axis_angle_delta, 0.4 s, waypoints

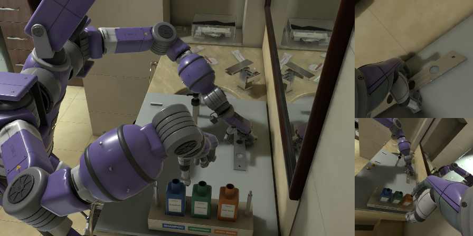R 520 -275 346, 0 0 -100, 34 94 0, 50, tips 15 14 124, 23 79 125, 7 79 126, -10 40 66. L 646 218 11, 0 0 -100, -100 -1 0, 30, tips 16 -16 107, 16 -78 108, 6 -44 74, -10 -40 66. Base. Camera 570 -843 921, -12 79 -60, 99 15 0

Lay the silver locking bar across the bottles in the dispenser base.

right position: 0.0 0.0 0.0; gripper: 5.0; thumb: 0.0 -0.1 -0.1; index: 0.0 0.0 0.0; middle: 0.0 0.0 0.0; ring: 0.0 0.0 0.0
left position: 0.0 0.0 -0.1; gripper: 2.3; thumb: 0.1 -0.5 -0.1; index: 0.1 0.7 -0.1; middle: 0.0 0.0 -0.1; ring: 0.0 0.0 -0.1
